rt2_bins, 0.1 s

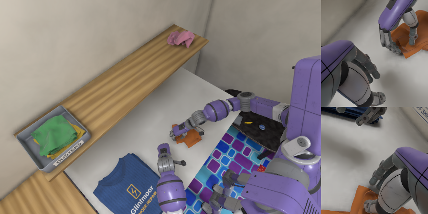R 500 43 808, -3 5 -100, 66 75 2, 28, tips 15 25 124, 21 68 125, 4 68 125, -13 69 122. L 479 185 865, -4 -10 -99, -79 62 -3, 26, tips 15 -26 125, 21 -67 126, 4 -67 126, -13 -68 122. Base. Camera 305 451 1826, 36 -42 -83, -76 -65 0

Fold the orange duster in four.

0 128 128 128 128 128 128 181 128 128 128 128 128 128 128 128 128 128 128 128 128 128 128 128 128 128 185 128 128 128 128 128 128 128 128 128 128 128 128 128 128 128
